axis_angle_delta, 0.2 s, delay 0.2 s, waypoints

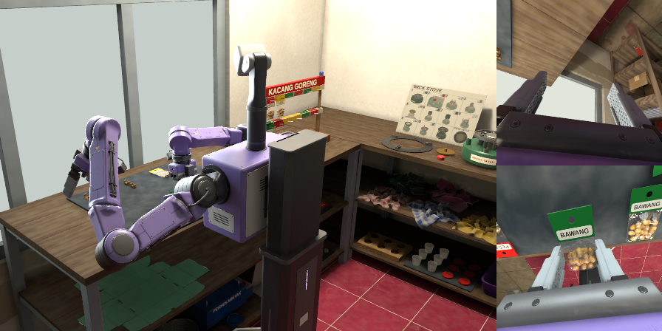R 360 30 857, -13 4 -99, 1 -100 -4, 47. L 356 445 1031, 47 17 -87, -34 94 0, 94. Base. Camera -858 1111 1621, 60 -71 -37, -76 -65 1

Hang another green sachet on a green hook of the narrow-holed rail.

right position: 0.4 -11.3 4.1; rotation: 0.56 -0.72 0.42 3.6; gripper: 4.3
left position: 0.0 -0.1 0.0; rotation: -0.23 0.86 -0.45 0.9
base: 0.0 0.0 0.0
